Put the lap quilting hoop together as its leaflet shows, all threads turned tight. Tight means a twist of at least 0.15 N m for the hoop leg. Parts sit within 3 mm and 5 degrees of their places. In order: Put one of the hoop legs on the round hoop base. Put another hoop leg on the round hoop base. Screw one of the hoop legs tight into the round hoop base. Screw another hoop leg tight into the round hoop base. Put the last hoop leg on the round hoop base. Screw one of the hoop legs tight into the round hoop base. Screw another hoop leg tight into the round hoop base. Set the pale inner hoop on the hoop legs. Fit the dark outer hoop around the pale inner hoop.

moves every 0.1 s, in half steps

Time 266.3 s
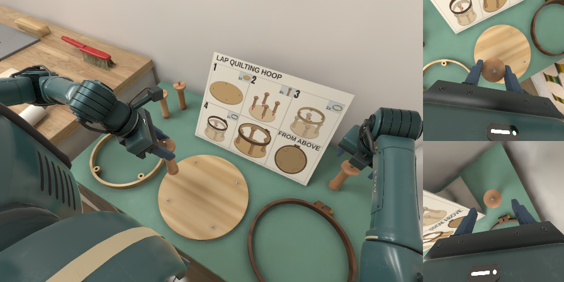C553 R592627327526594521565500424076e548585247 L473617328544589511529498404046e392592365

L559538400500528500500
L559538401500526498500
L557538404500526498500
L554536407500526500500
L549534414500524500500
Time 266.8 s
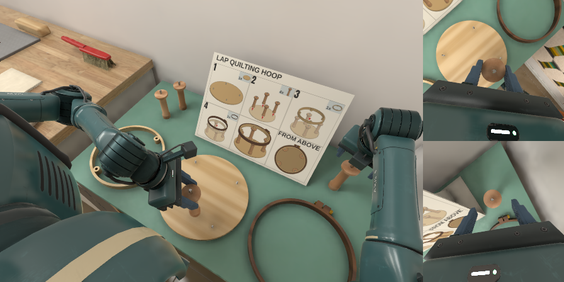C553 R592627327526594521565500424076e548585247 L489627301546589500505498400046e412598353

L537526434500518500500
L524516457498512500500
L512508479498506498500
hold
hold
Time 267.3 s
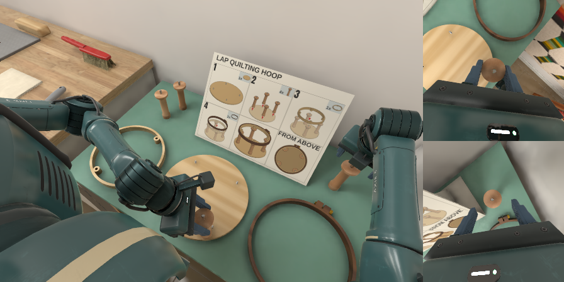C553 R592627327526594521565500424076e548585247 L494631290547588495495497400046e418599348

L500498502
hold
hold
L513500514500500502500
L525500526
L525504524500500502500
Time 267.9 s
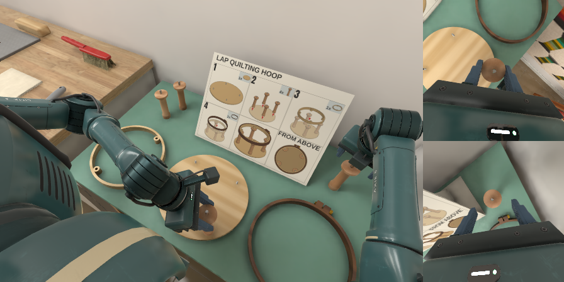C553 R592627327526594521565500424076e548585247 L497631293546589495495497400046e419598348

L515508515
L505512507
L500514502
L500514500
L500512500
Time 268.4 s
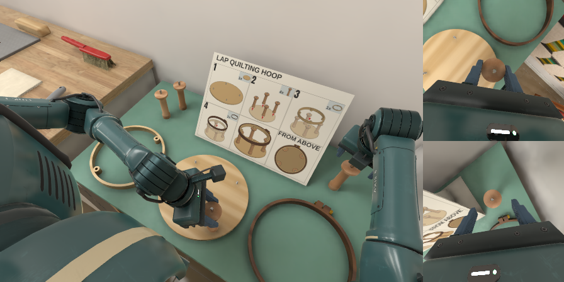C553 R592627327526594521565500424076e548585247 L499634295546589495495497400046e419598348

L500508500
hold
hold
L498504500500500500524
hold
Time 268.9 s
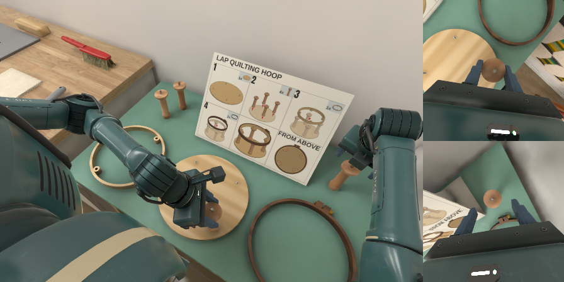C553 R592627327526594521565500424076e548585247 L499635295546589496495498400050e419598348

hold
hold
L500500500
hold
L500486500
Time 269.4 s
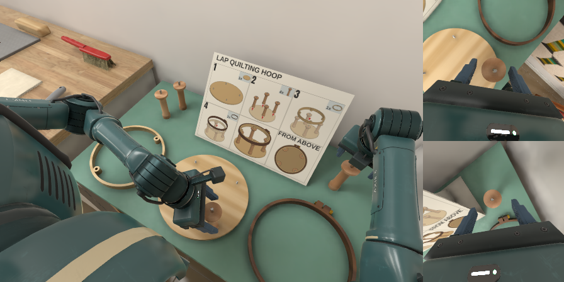C553 R592627327526594521565500424076e548585247 L499635295546589495495497400070e418599348

L500462500
L495440515498496502500
L483430542498490502500
L469444573500482502500
L457476596501476504500
